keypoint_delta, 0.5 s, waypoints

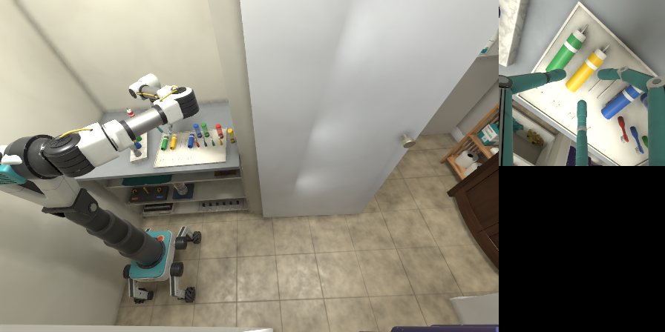R -561 881 934, -8 99 -7, 98 10 19, 51, tips 0 -32 199, 28 16 199, -28 16 199. Base. Camera 998, -8 81 59, 100 9 0

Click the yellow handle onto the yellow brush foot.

R500564494515507508527494485t500500500i500500500m500500500 B500500500
